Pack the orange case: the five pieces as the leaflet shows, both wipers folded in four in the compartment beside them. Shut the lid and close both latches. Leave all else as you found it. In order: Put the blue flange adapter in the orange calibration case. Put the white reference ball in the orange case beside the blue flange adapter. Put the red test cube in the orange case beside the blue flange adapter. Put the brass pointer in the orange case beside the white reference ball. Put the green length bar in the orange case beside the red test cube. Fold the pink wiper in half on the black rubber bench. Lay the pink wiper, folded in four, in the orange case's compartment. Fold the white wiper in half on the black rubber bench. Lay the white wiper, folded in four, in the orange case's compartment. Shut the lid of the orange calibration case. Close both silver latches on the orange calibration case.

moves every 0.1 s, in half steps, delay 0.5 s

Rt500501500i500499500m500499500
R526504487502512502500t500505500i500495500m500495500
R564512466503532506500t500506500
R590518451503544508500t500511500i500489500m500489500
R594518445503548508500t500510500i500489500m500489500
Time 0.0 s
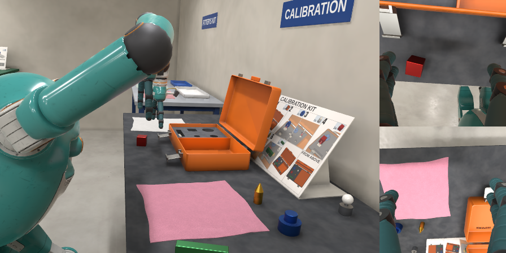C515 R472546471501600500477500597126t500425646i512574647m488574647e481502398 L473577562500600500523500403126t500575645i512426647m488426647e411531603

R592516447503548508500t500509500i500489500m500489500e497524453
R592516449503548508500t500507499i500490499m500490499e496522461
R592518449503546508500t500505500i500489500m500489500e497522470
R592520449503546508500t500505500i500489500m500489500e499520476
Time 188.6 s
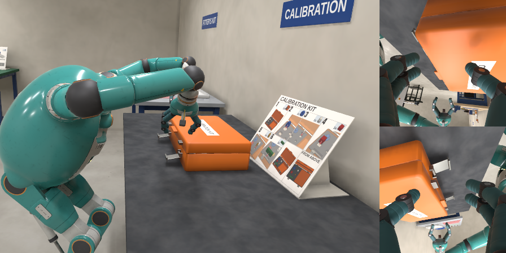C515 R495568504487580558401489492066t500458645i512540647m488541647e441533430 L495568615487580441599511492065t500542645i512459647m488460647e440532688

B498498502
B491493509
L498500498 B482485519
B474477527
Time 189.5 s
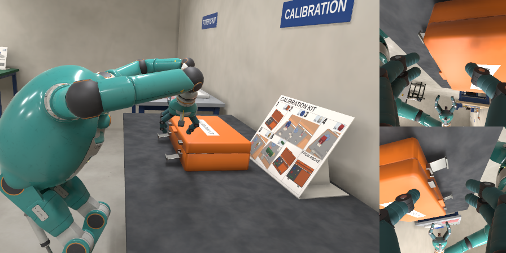C515 R492568504484580557401488489066t500458645i512540647m488541647e441533428 L488568615488580441599511495065t500542645i512459647m488460647e426532685

B480481522
B488489513
hold
hold
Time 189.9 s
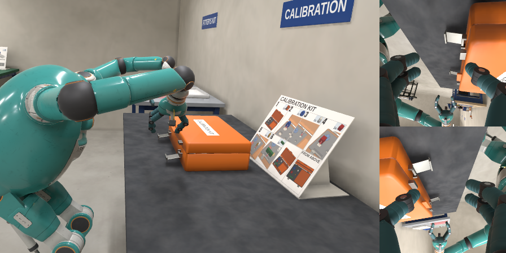C515 R483568503479580556403489479066t500458645i512540647m488541647e440533423 L468568613494580440599511505065t500542645i512459647m488460647e404532678

hold
hold
hold
hold
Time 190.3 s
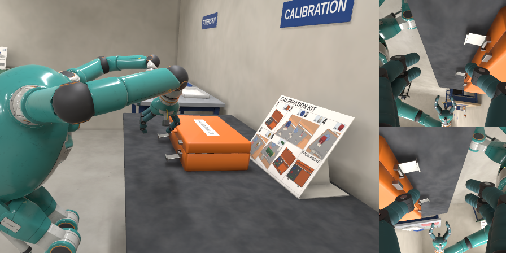C515 R477568501475580554405489472066t500458645i512540647m488541647e440533418 L454568609499580440599511512065t500542645i512459647m488460647e385532670

hold
R504542502504496504500 L504542498494504503500
R508584503509494511500 L508584497489508507500
R510600505511494513500 L510600497487508509500
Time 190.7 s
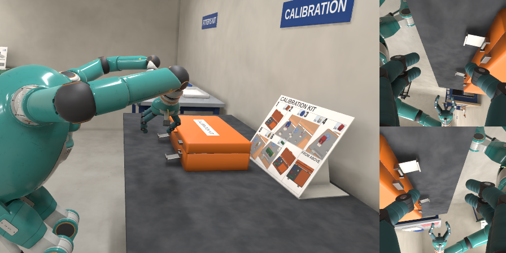C515 R478568501475580554405489472066t500458645i512540647m488541647e440533418 L455568610498580440599511512065t500542645i512459647m488460647e386532671

R511594509511494511500 L513594493487506507500
R514584522507494507500e526536519 L520584484490504503500
R517572534 L529570475496504502500
R512558537500500500500 L527560473
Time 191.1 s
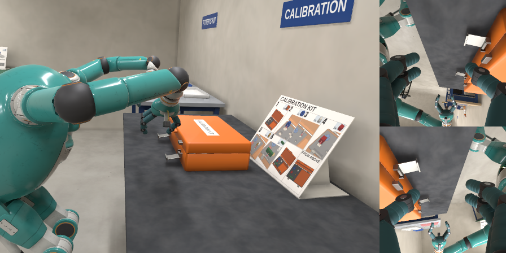C515 R478574502472579555405487470066t500458645i512540647m488541647e441537419 L455574610496578438599513510065t500542645i512459647m488460647e388535671

R504550535 L519550470500500500500
R498532536 L514532465
R494516538 L510516461500498498500
R484496535503506494500 L500494464501494492500e496488502
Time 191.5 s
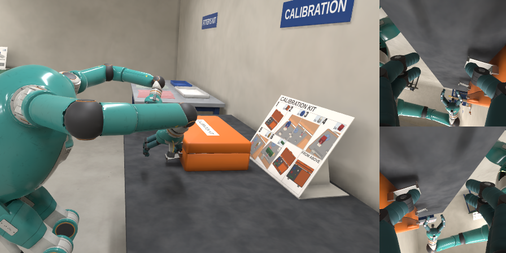C515 R480592504464572559408482465066t500458645i512540647m488541647e445544421 L458592607490572432598518504065t500542645i512459647m488460647e393542670

R479476526503512486500 L491476469503488486500e473472511
R478462520504520476500 L489462471504480478500e456464518
R479454524507526469500 L491452467505474468500
R489458527508528465500 L501458468508472463500
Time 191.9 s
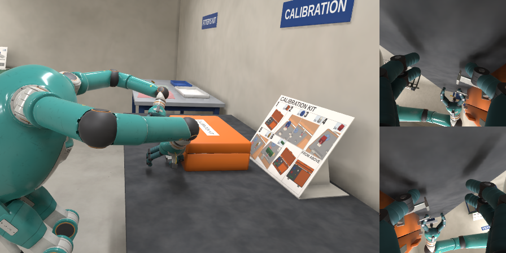C515 R481603513463572559408482465066t500458645i512540647m488541647e451551427 L463603599489572432598518503065t500542645i512459647m488460647e401548667

R506466521507528467500 L514468481510472465500
R512474515507522475500 L513476489505478474500t500501500
R515484512504514482500 L507482495502486482500
R519488508503510488500 L502488498503490486500
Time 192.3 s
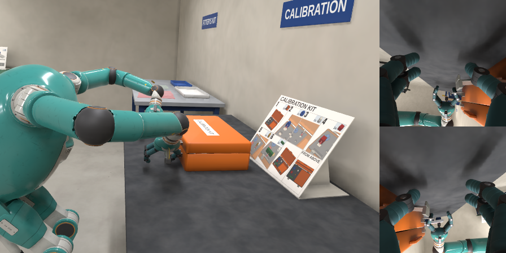C515 R478598518481575564403495477066t500458645i512540647m488541647e445544420 L462598595507574434598506517065t500541645i512459647m488460647e392541671

R521490506503508490500 L500492498503492490500
R517494506501504494500
R510496503t500493500 L502500500
R502496500t500490501 L510502503
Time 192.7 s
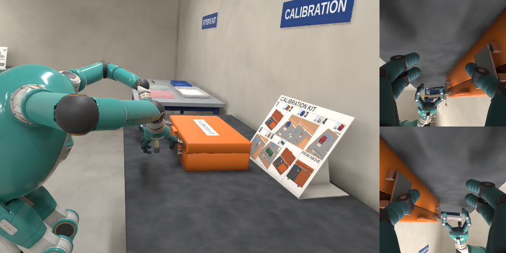C515 R480591523510572568402517496065t500459645i512540647m488541647e440539417 L464592590536572441592483535065t500542645i512459647m488460647e386536672

R494498497t500489501 L518502504
R488500497t500490500 L520500504
R486502497t500493500 L522502504
R492504497t500500499 Lt500506501
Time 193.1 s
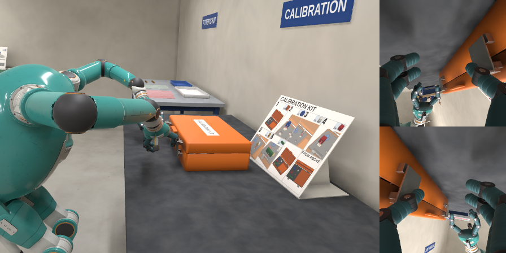C515 R482590524518571569403522502059t500465645i512540647m488541647e440539417 L464590590543571444589477539066t500542645i512459647m488460647e384535672

Rt500503500 L514504501t500508501
Rt500504500 L512504501t500511501
R502502500t500503500 Lt500513501
Lt500514501
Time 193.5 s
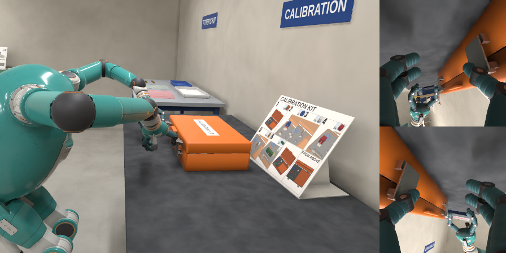C515 R480589524518570569403523502068t500456646i512540647m488541647e439538416 L466590590543571444589477539060t500537645i512459647m488460647e385536672

Lt500515501
Lt500516500
Lt500517500
R506502501 Lt500518500
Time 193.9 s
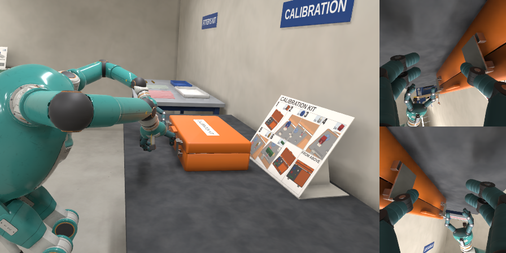C515 R479590523517571569403523501066t500457645i512540647m488541647e438538416 L467589590544570444589476539059t500535645i512459647m488460647e386536672

Lt500518499
R506502501 Lt500519499
Lt500519499
Lt500519499
Lt500519499
R496502498 L506502501t500520499
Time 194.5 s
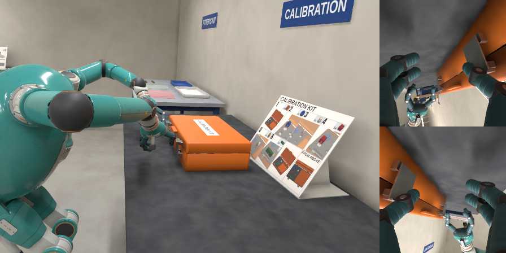C515 R479590523517571569403523501066t500457645i512540647m488541647e439538416 L467589590544570444589476539062t500538646i512459647m488460647e386536672

R483502494 L480502498t500520498
R480492482498498504500t500496500i500505500m500505500 L463490506501504506500t500523497i500495500m500495500
R488470461491490509500 L459470528503512514500
R498454443486484515500t500493500i500507500m500507500 L465452549504518523500t500513497i500491500m500491500
R506446438486482521500t500493500i500507500m500507500 L476444560503520526500t500495501m500493500
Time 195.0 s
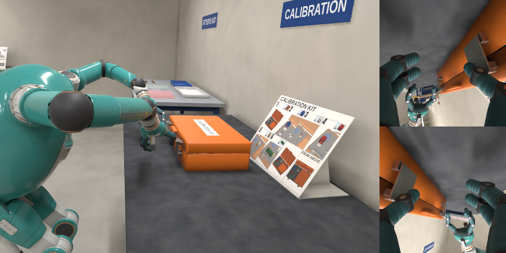C515 R479590523517571569403523501066t500457645i512540647m488541647e439538416 L466590590544570444589476539064t500540646i512459647m488460647e386536672

R511444435486480523500t500494500i500507500m500506500 L483442563505520527500i500491500m500491500
R511440435486480523500t500492500i500509500m500508500 L485440565505520527500t500492503i500493500m500492500
R511442433486480523500i500506500e515490514 L483442567505520529500t500498502i500493500m500493500
R513444435484482522500t500490500i500509500m500510500e522492518 L485444567505518529500t500504501i500492500m500492500
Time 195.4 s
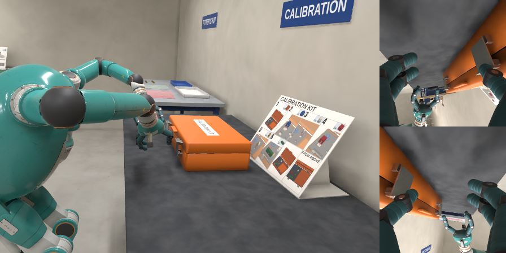C515 R476584515508575565402516494075t500454645i512545647m488545647e433534413 L458584596533575443593484533093t500565643i512454647m488455647e378532673

R509454449486486519500t500493500e522496518 L488454553504514523500e527492493
R505476472 L493476527
R501496492498498504500 L497494506502502504500
R500502500
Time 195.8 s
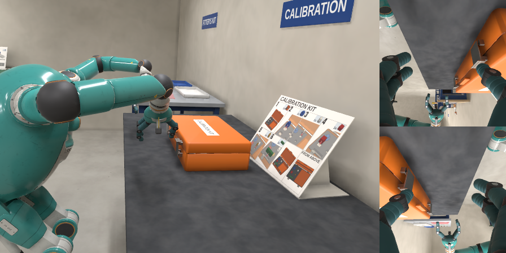C515 R477572500486581557402498479092t500445646i512554647m488554647e434532414 L454572610509582443598502518096t500558645i512445647m488445647e380531672

hold
hold
hold
L502502500
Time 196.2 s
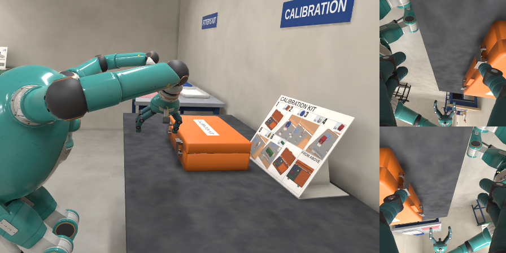C515 R478565493475583551404488473105t500439646i512560647m488561647e437531416 L452565617497583444599512512105t500562646i512440647m488440647e383530671

hold
hold
hold
hold
hold
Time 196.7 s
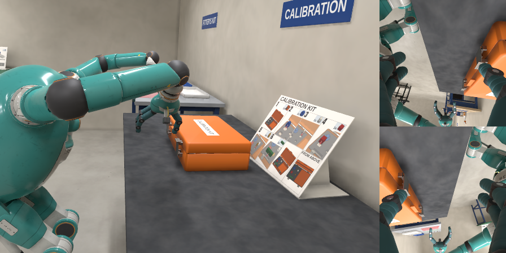C515 R478566493475583550404488473105t500438646i512560647m488561647e437531416 L453565617497583444599512512105t500562646i512440647m488440647e383530671

hold
hold
hold
hold
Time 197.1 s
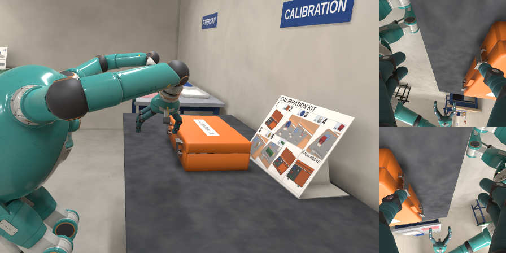C515 R478566493475583550404488473105t500438646i512560647m488561647e437531416 L453566617497583444599512512105t500562646i512440647m488440647e383530671

hold
hold
hold
hold
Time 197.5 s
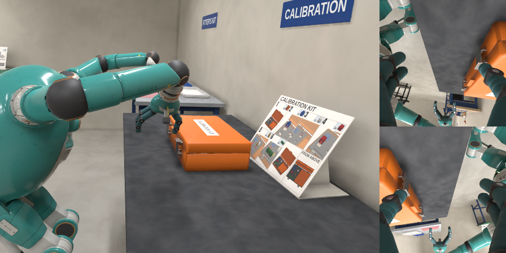C515 R478566493475583550404488473105t500438646i512560647m488561647e437531416 L453566617497583444599512512105t500562646i512440647m488440647e383530671

done
